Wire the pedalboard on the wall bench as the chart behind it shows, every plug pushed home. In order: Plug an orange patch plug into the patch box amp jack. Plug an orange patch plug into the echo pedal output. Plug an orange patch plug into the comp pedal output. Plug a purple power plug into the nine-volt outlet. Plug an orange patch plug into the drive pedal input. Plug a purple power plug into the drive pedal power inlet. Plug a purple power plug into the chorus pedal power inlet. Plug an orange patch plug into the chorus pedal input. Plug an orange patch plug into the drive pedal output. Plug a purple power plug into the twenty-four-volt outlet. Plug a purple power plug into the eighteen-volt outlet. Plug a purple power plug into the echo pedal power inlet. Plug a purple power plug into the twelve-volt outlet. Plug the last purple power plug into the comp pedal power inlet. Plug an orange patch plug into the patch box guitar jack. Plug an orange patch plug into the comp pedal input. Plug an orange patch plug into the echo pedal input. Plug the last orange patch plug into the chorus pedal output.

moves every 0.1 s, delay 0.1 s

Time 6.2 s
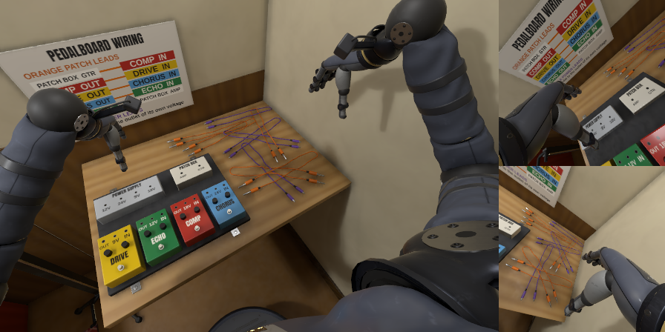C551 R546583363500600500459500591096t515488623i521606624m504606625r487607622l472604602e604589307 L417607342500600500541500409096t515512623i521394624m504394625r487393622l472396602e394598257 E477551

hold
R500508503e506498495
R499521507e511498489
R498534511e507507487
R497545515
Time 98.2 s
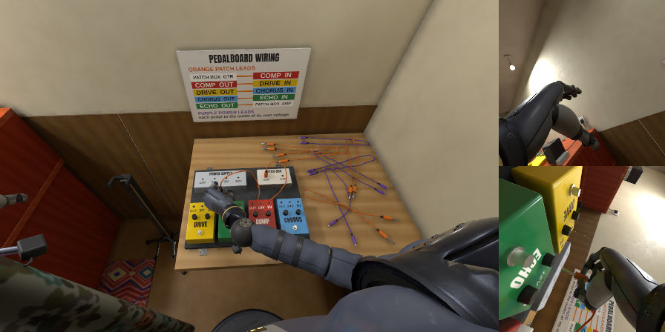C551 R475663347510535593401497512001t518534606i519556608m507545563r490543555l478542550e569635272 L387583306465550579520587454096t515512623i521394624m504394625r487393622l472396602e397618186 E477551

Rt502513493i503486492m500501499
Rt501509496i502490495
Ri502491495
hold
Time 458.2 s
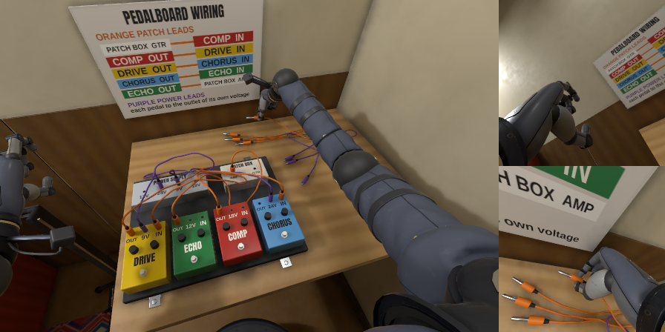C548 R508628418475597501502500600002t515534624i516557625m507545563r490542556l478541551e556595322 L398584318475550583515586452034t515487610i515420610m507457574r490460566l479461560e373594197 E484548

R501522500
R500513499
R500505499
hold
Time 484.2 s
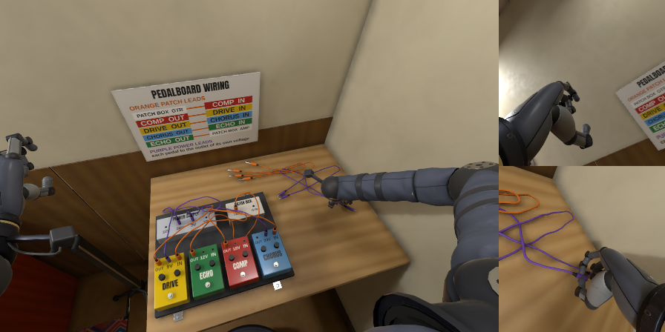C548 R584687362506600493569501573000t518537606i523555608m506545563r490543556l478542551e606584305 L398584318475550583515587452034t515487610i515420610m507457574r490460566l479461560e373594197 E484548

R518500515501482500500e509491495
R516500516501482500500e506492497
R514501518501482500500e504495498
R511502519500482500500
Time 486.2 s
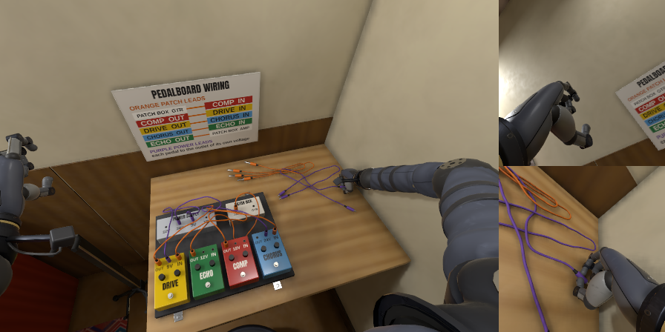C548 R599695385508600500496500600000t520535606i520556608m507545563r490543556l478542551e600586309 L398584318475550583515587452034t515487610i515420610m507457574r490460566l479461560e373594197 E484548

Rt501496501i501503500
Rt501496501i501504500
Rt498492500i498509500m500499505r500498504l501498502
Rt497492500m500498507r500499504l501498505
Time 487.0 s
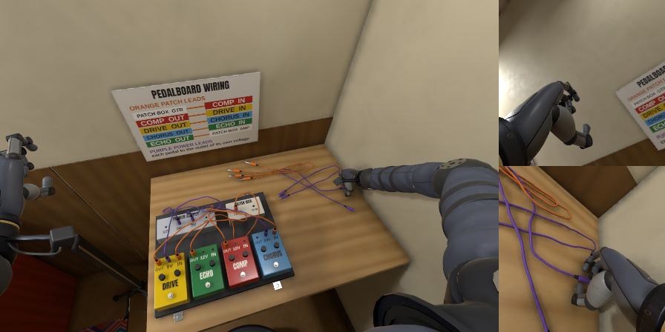C548 R599695385508600500496500600014t517526607i518566607m507543573r490540563l478539556e599587309 L398584318475550583515586452034t515487610i515420610m507457574r490460566l479461560e373594197 E484548

Rr500500502l501500502
Rr500500502
Rr500500502l501500502
R500498500
R500495500
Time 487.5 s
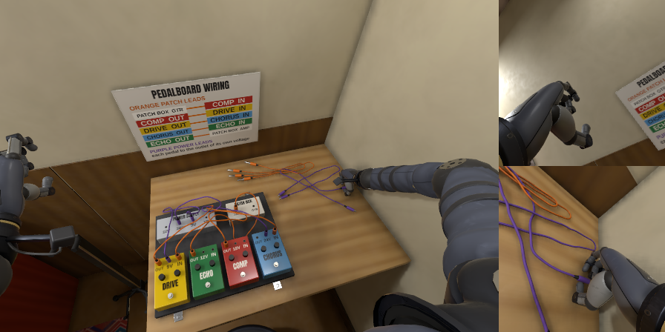C548 R599695385508600500496500600013t517527606i518566607m507544574r490541566l479539559e599587309 L398584318475550583515586452034t515487610i515420610m507457574r490460566l479461560e373594197 E484548

R500490500l500500501
R501485500
R500478500
R500472500
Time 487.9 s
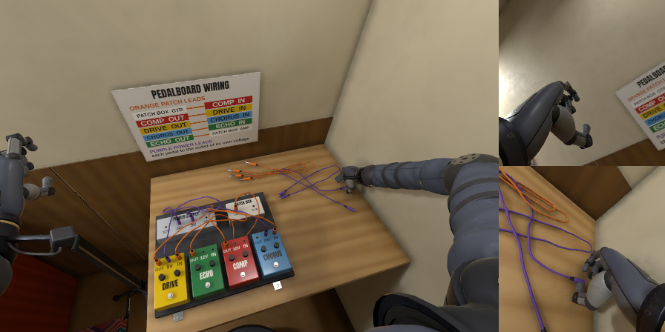C548 R599690385509600500496500600013t517527606i518566607m507544574r490540566l479539560e602583309 L398584318475550583515587452034t515487610i515420610m507457574r490460566l479461560e373594197 E484548

R500472499
R500477499
R500487499
hold
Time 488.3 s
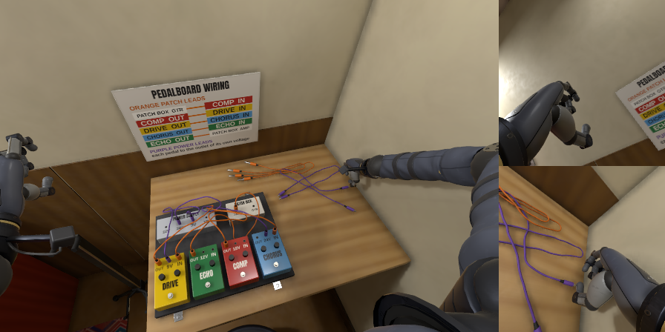C548 R599679385508600501496500600013t517527606i518566607m507544574r490540566l479539560e608574307 L398584318475550583515587452034t515487610i515420610m507457574r490460566l479461560e373594197 E484548

hold
hold
hold
hold
B500500504
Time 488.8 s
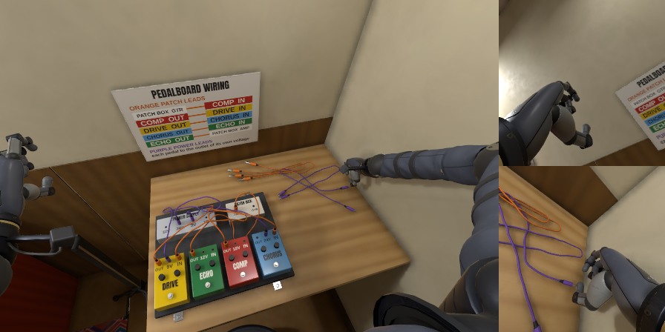C548 R599679385508600500496500600013t517527606i518566607m507544574r490540566l479539560e608573307 L398584318475550583515586452034t515487610i515420610m507457574r490460566l479461560e373594197 E484548

B500500516
B500500534
R497500501 L498500499 B500500550
R496499501 B500500560
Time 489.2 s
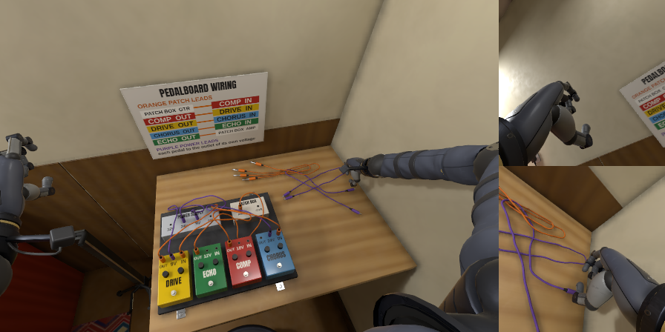C548 R599679385508600500496500600013t517527606i518566607m507544574r490540566l479539560e605573309 L397584318475550583514586452034t515487610i515420610m507457574r490460566l479461560e373594194 E484548

B500500565
L499500499 B500500564
B500500558
B500500547
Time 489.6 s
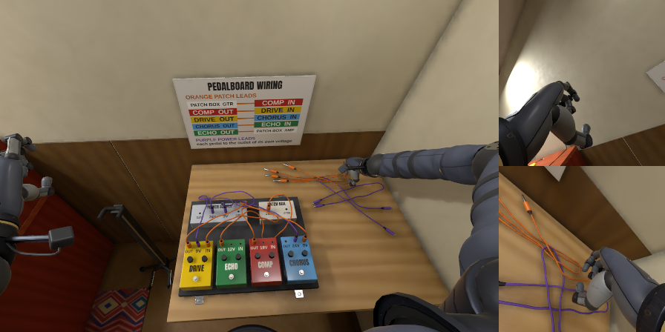C548 R599679385508600500496500600013t517527606i518566607m507544574r490540566l479539560e608573307 L398584318475550583515586452034t515487610i515420610m507457574r490460566l479461560e373594197 E484548

B500500533
B500500516
R503500499 L502500501
hold
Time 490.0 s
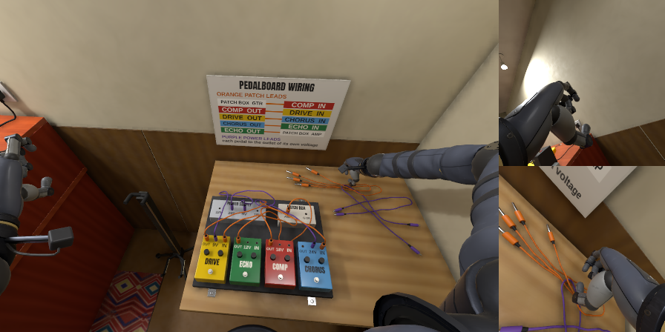C548 R599679385509600500496500600013t517527606i518566607m507544574r490540566l479539560e608573308 L397584318475550583515586452034t515487610i515420610m507457574r490460566l479461560e373594197 E484548

hold
hold
L499500500
hold
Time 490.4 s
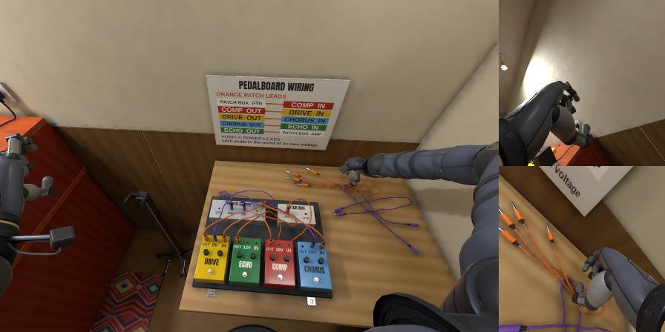C548 R599679385508600500496500600013t517527606i518566607m507544574r490540566l479539560e608573307 L398584318475550583514587452034t515487610i515420610m507457574r490460566l479461560e373594197 E484548

hold
hold
E499500
E486507
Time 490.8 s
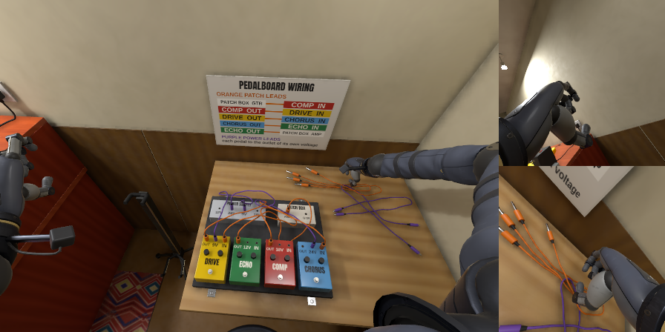C548 R599679385508600500496500600013t517527606i518566607m507544574r490540566l479539560e608573307 L398584318475550583515587452034t515487610i515420610m507457574r490460566l479461560e373594197 E484548

E461520
E436533
E426538
E439531
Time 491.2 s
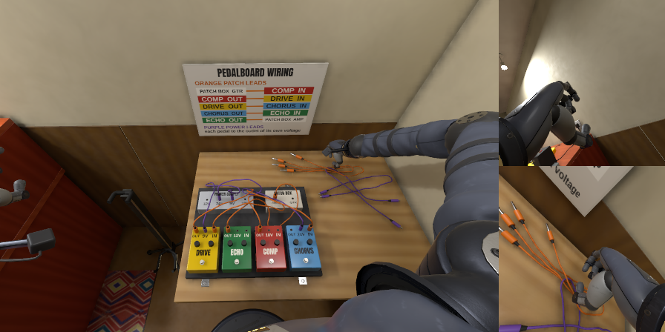C552 R578677397508600501483500599013t517527606i518566607m507544574r490540566l479539560e597571321 L387583305464550579521586454034t515487610i515420610m507457574r490460566l479461560e378593181 E476552

hold
hold
hold
hold
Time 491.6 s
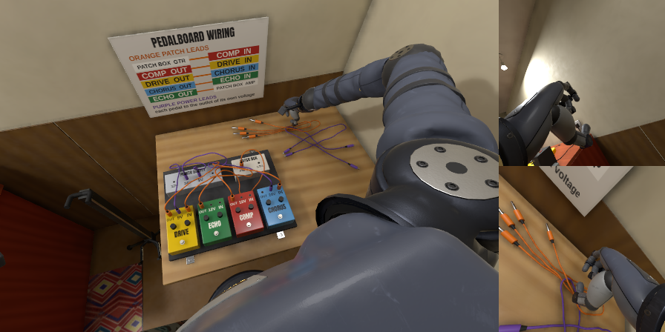C558 R540675411508600503463500593013t517527606i518566607m507544574r490540566l479539560e575569340 L373580280448550569530586460034t515487610i515420610m507457574r490460566l479461560e390590158 E464558

hold
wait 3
R498497501501497500500
R495493504503493501500
R492489506504489501500
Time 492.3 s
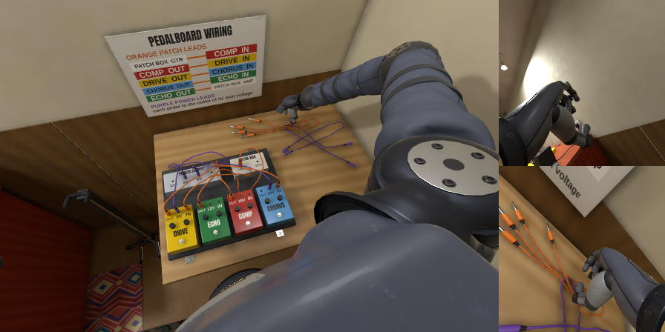C558 R539674411508600504461499592013t517527606i518566607m507544574r490540566l479539560e574569341 L373580280448550569530586460034t515487610i515420610m507457574r490460566l479461560e391590158 E464558

R489486506506485501500
R485482506507480502500
R483479503508476502500
R482476500509472501500e507493498
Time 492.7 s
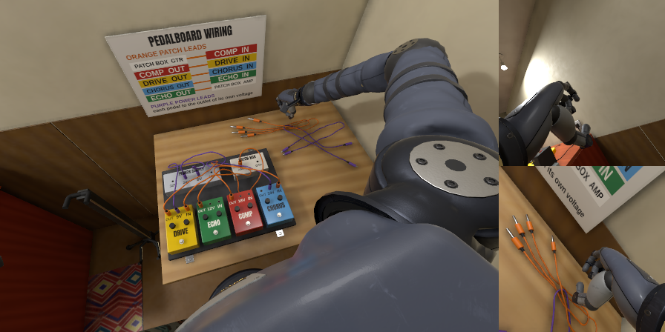C558 R533667414503599515438490577013t517527606i518566607m507544574r490540566l479539560e576566340 L373580280448550569530587460034t515487610i515420610m507457574r490460566l479461560e390590158 E464558

R483476494509468500500
R486477487508464499500
R490478481507462497500
R496481475505460495500e508489496
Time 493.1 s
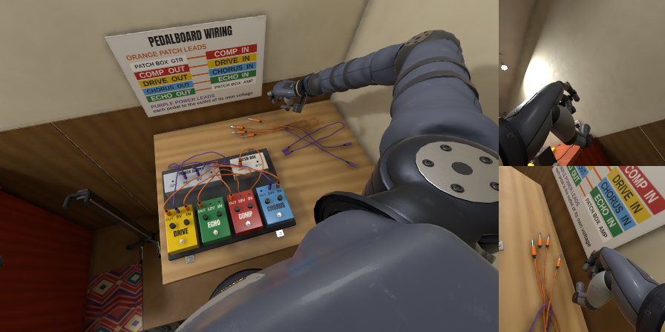C558 R526658412494596526411483542013t517527606i518566607m507544574r490540566l479539560e579563340 L373581280448550569530587460034t515487610i515420610m507457574r490460566l479461560e391590158 E464558

R504484469504459494500e510494496
R515487464502458492500e510493496
R525490462499459490500e509492495
R535492462497460487500e509493495
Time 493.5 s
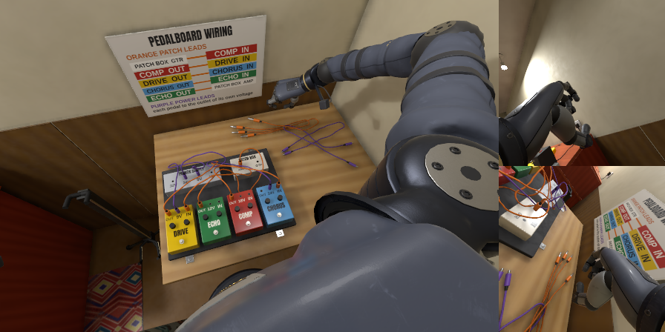C558 R528650399486595526402491482013t517527606i518566607m507544574r490540566l479539560e583558338 L373580280448550569530586460034t515487610i515420610m507457574r490460566l479461560e391590158 E464558

R544492463495462485500
R552491466493465484500
R556489470491468483500
R559486474489471482500
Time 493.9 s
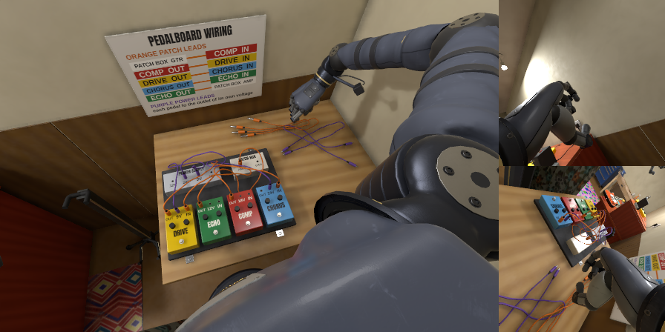C558 R550646381497599513432508427013t517527606i518566607m507544574r490540566l479539560e589554334 L373580280448550569530587460034t515487610i515420610m507457574r490460566l479461560e390590158 E464558

R558483478489475482500
R555480481489479482500
R550479485489483482500e507499496
R544479488489486484500
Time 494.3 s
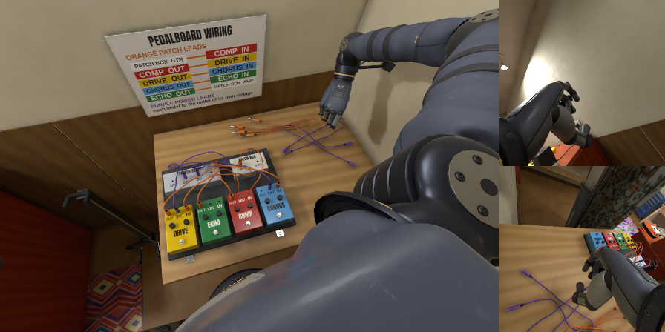C558 R576638372520598501465508407013t517527606i518566607m507544574r490540566l479539560e593552332 L373580280448550569530587460034t515487610i515420610m507457574r490460566l479461560e390590158 E464558

R536480490491489486500
R528482493493492488500
R521486495494495491500
R514491497495497494500
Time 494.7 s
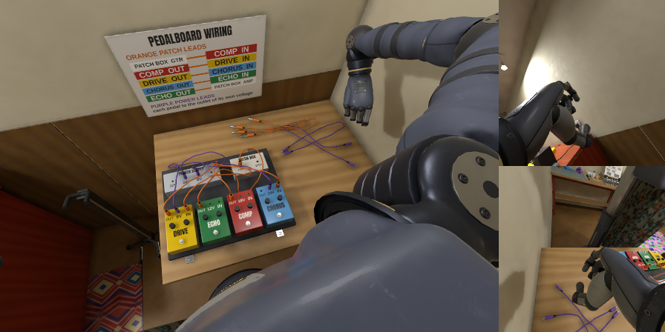C558 R591630368539592494480502402013t517527606i518566607m507544574r490540566l479539560e594552330 L373580280448550569530587460034t515487610i515420610m507457574r490460566l479461560e390590158 E464558

R507495498498498497500
hold
hold
hold
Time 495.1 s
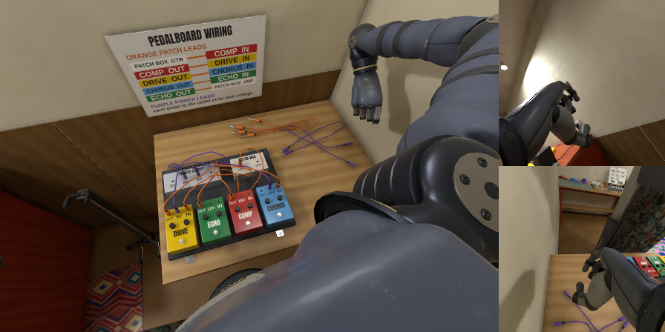C558 R594628367543590493482500402013t517527606i518566607m507544574r490540566l479539560e595552330 L373580280448550569530586460034t515487610i515420610m507457574r490460566l479461560e390590158 E464558

R499502500 L500501500
R499507500e499508501 L500507500e500507500
R500515500e499516501 L500516500e500516500
R500522500e499522501 L500522500e501522500
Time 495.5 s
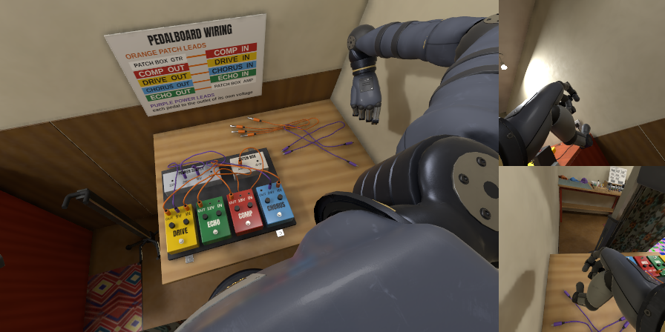C558 R594628367543590493482500402013t517527606i518566607m507544574r490540566l479539560e594551330 L373581280448550569530586460034t515487610i515420610m507457574r490460566l479461560e391589158 E464558

R500526501500500500500e497522502 L500525500e502523499
R500524500e498521502 L500524500e502522499
R500519500e500520500 L500520500e500520500
R500517500e501520499 L500518500e499519500
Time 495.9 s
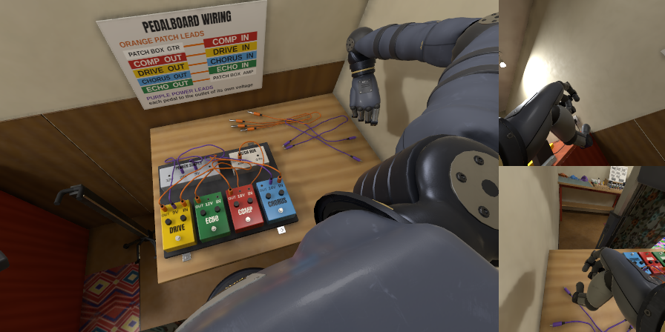C558 R594630367543590492482500402013t517527606i518566607m507544574r490540566l479539560e594552331 L373582280448550569530586460034t515487610i515420610m507457574r490460566l479461560e391591157 E464558

R500514499e502519498 L500513500e497516501
R500507499e502511498 L500506500e497509501
hold
L500500499
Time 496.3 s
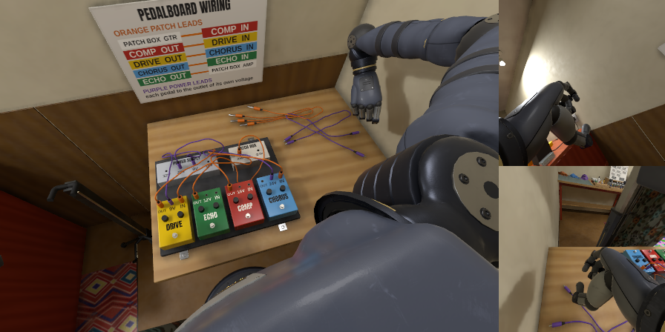C558 R594628367543590492482500402013t517527606i518566607m507544574r490540566l479539560e594552330 L373580280448550569530587460034t515487610i515420610m507457574r490460566l479461560e390590158 E464558

hold
hold
R500512500t500501500
R500526500t500503499i500498499m500500499r500500499l500500499e491510507 Le500500501
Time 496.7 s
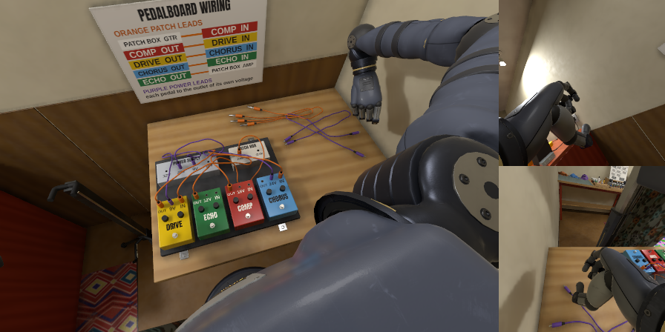C558 R594630367543590493482500402013t517527606i518566607m507544574r490540566l479539560e593552331 L373580280448550569530587460034t515487610i515420610m507457574r490460566l479461560e390590158 E464558

R500537500t500501500i500500501m499500500l501500500e487516510
R500544501t500503499i500497499m500500499l500500499e483520512
R500546501500500500500t501505498i501495498m500500497r500500497l500500498e481524511
R500545499t500499500i500499500m500500501r500500501l500500501
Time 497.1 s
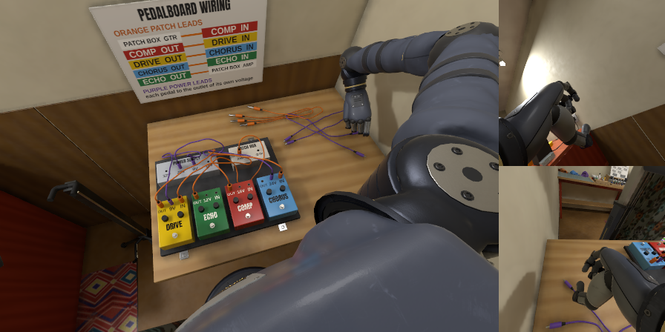C558 R594648368544590492482500402008t518531605i518564607m506544573r490540565l478539559e586561336 L373580280448550569530586460034t515487610i515420610m507457574r490460566l479461560e390590157 E464558

R500537499t500498501r500500501l500500501
R500526500m500500502
R500514500
hold
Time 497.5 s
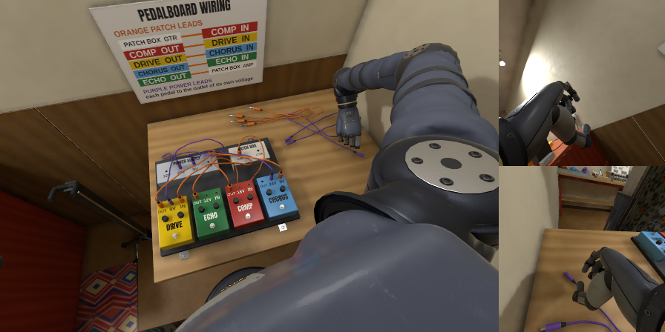C558 R595660367544590492482500402010t518529606i518565608m506543574r490540566l478539559e581568338 L373581280448550569530586460034t515487610i515420610m507457574r490460566l479461560e391590157 E464558

hold
hold
hold
R505506496500504500500
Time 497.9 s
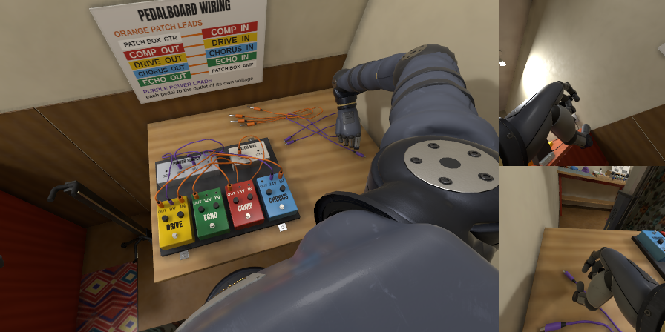C558 R594660367543590492482500402010t518529606i518565608m506543574r490540566l478539560e580569338 L373581280448550569530586460034t515487610i515420610m507457574r490460566l479461560e391590158 E464558

R509513493500508500500
R511515492500509500500
R511516492500509500500
R509518493500506500500
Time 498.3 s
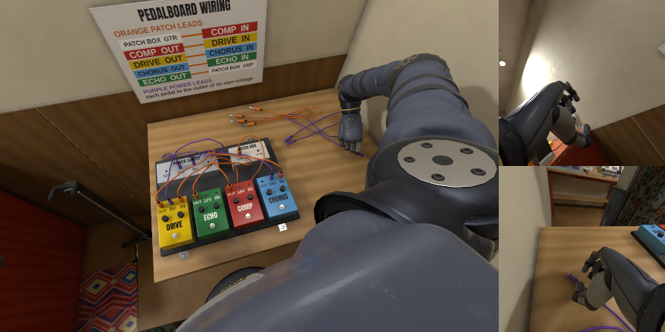C558 R598665364542590487471500404010t518529606i518565608m506543574r490540566l478539560e579572337 L373581280448550569530586460034t515487610i515420610m507457574r490460566l479461560e390590158 E464558

R507519494
R504515496
R503509498
R501506499
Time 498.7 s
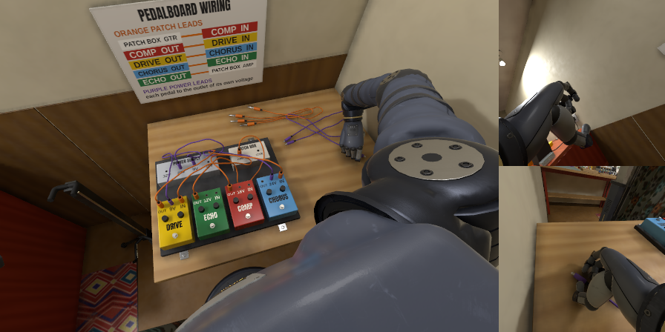C558 R601672362542590486468500405010t518529606i518565608m506543574r490540566l478539560e577580336 L373581280448550569530586460034t515487610i515420610m507457574r490460566l479461560e391590157 E464558

R501504499
R500502500
hold
hold
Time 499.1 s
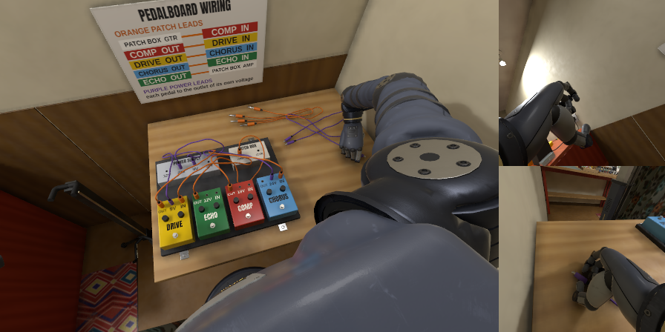C558 R601673362542590486468500405010t518529606i518564607m506543574r490540566l478539560e576582337 L373581280448550569530587460034t515487610i515420610m507457574r490460566l479461560e391590158 E464558

Rt499504501i500497501
Rt499505500i500496500
Rt500505500
Ri501495500
hold
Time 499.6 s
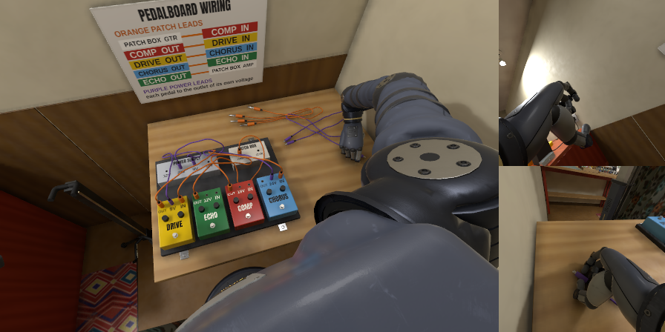C558 R601673362542590486468500405005t518533606i518561607m506543574r490540566l478539560e576582336 L373581280448550569530586460034t515487610i515420610m507457574r490460566l479461560e391590158 E464558

Ri500496501
Rt499502500i500496500
Rt500499500i500499500
Rt500502498i501498498m500500498r500500498l501500498
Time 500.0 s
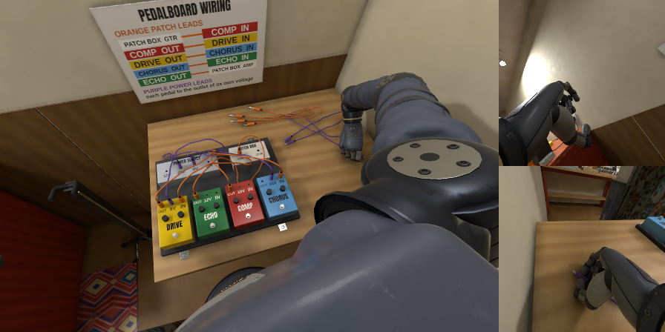C558 R601673362542590486468500405002t518534606i518558608m506543574r490540566l478539560e576582337 L373581280448550569530587460034t515487610i515420610m507457574r490460566l479461560e391590158 E464558

Ri501497498m500500497r500500497
Rt500504499i501496499m500500497l501501497
Ri500496499m500500497r500500497
Rm500500497r500500497l501500498
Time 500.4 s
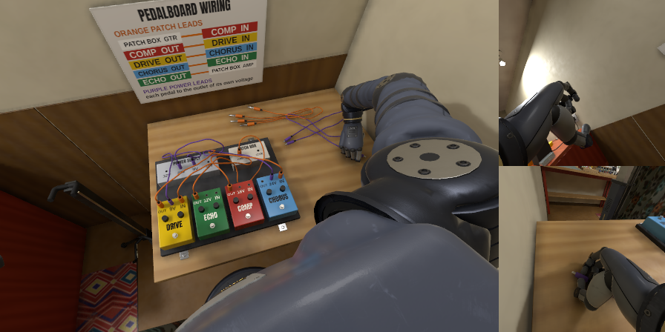C558 R601673362542590486468500405000t518535605i519557607m506543571r490540563l479540557e576582336 L373581280448550569530587460034t515487610i515420610m507457574r490460566l479461560e391590158 E464558

Rt500504499i500496499m500500497l500500498
Rm500500497r500500497l500500498
R500500500t501506498i501494498m500500497l500500498
R500498501t501512494i502489494r500501498l500501498
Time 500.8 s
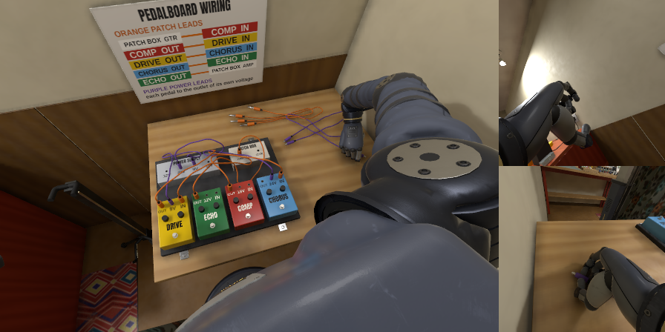C558 R601673362542590486468500405000t518535606i519556607m506544567r490540560l479540554e576582336 L373581280448550569530587460034t515487610i515420610m507457574r490460566l479461560e391590158 E464558

R500494501t503519489i504483489m500501498r500501498
R499484501t502515492i503486491m500501498r500501498l500501498
R498475501t501511495i502489494m500500497r500501497l500501498
R497470502t501509496i502491495m500501498
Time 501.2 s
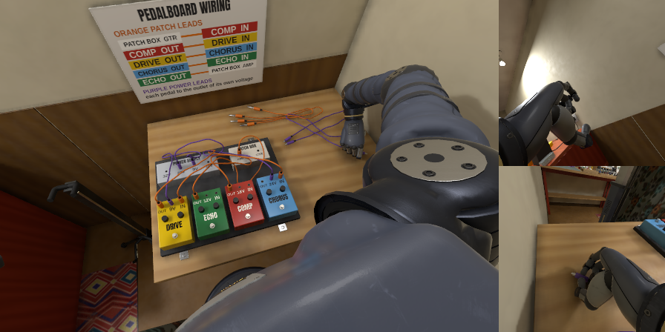C558 R601667362542590486468500405000t517536606i519556608m507544564r490541557l478541552e580575336 L373581280448550569530586460034t515487610i515420610m507457574r490460566l479461560e391590157 E464558

R497471503r500501499
R498482502t502509496r500502499
hold
R499500500
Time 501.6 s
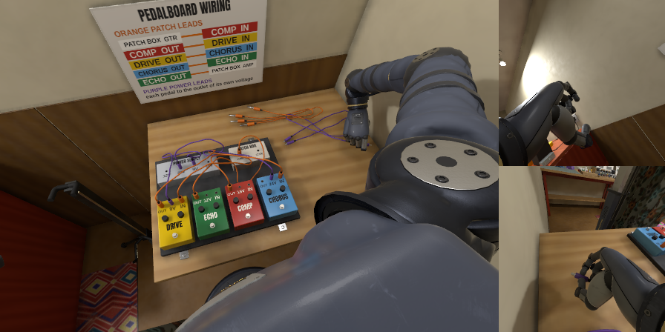C558 R600659363542590486468500405000t517536606i519556608m506545563r490543556l478542551e584569336 L373581280448550569530587460034t515487610i515420610m507457574r490460566l479461560e391590158 E464558

hold
hold
R490494497501500503500
R478489494502500505500
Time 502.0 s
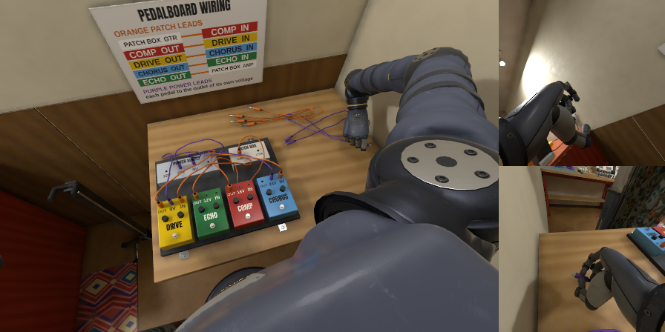C558 R599659363542590486468500405000t517536606i519556608m506545563r490543556l478542551e584568336 L373581280448550569530586460034t515487610i515420610m507457574r490460566l479461560e391590157 E464558

R468484491502500507500t502510495i501490493
R462481489502500508500t503512494i502488492
R459480491503500509500t503514493i503486491
R458480495503500510500t503516491i503485489
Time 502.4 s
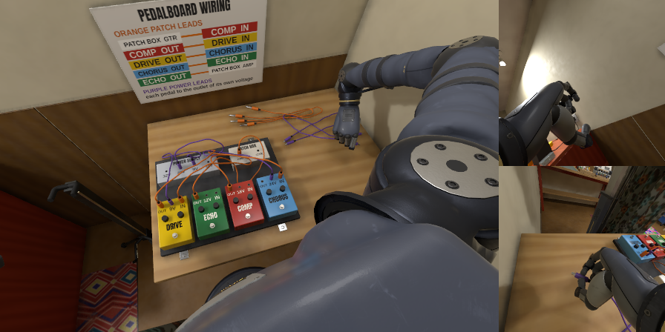C558 R584652359531594490468500405000t517536606i519556608m507545563r490543556l478542551e592562332 L373581280448550569530587460034t515487610i515420610m507457574r490460566l479461560e390590158 E464558

R458480500503500512500t503518490i504483488
R459481505504500513500t503519488i504481486
R459482508504500513500
R459482510504499514500t504517489i504483487
